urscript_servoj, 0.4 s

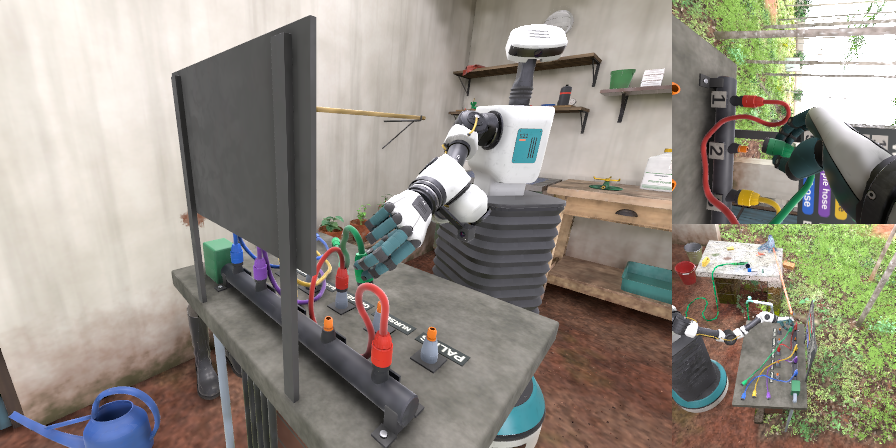R joints 44 32 62 -19 -53 -10, 595 -652 168, -1 -78 -62, 97 -16 18, 19, tips 15 31 124, 25 65 126, 6 63 125, -10 43 56, -22 41 51. Torso joints 337. Base. Camera 1010 -754 358, -95 13 -29, 13 99 2
servoj([0.7650, 0.5609, 1.0750, -0.3230, -0.9164, -0.1824])
rq_move(206)
set_thumb([0.015, 0.031, 0.124])
set_index([0.025, 0.065, 0.126])
set_middle([0.006, 0.063, 0.125])
set_ring([-0.010, 0.043, 0.056])
set_little([-0.022, 0.041, 0.051])
set_torso([0.337])
set_base([0.000, 0.000, 0.0000])

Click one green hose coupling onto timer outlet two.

servoj([0.8410, 0.5691, 0.7267, -0.5132, -0.5912, -0.1720])
rq_move(244)
set_thumb([0.021, 0.065, 0.109])
set_index([0.021, 0.044, 0.118])
set_middle([0.006, 0.050, 0.119])
set_ring([-0.010, 0.042, 0.056])
set_little([-0.021, 0.041, 0.051])
set_base([0.000, 0.000, 0.0003])
